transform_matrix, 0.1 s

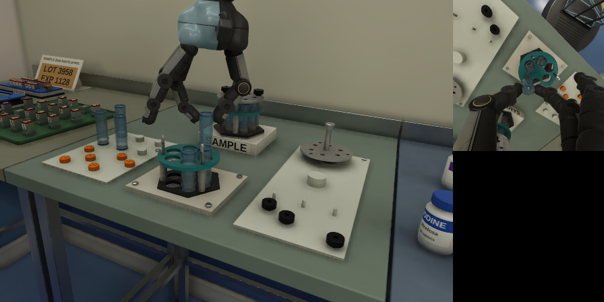R 440 -310 135, -2 5 -100, -36 93 6, 19, tips 0 -22 176, 30 95 176, 0 20 178, -30 95 177. Camera -119 -462 295, 91 18 -37, 21 -98 4
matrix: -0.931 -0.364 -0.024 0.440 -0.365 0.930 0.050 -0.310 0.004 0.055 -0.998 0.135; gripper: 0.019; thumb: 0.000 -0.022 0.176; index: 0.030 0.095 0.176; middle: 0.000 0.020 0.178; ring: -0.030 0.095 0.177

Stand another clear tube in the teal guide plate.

matrix: -0.931 -0.364 -0.024 0.439 -0.364 0.930 0.050 -0.311 0.004 0.055 -0.998 0.126; gripper: 0.004; thumb: 0.000 -0.011 0.172; middle: 0.000 0.003 0.171; ring: -0.030 0.094 0.177
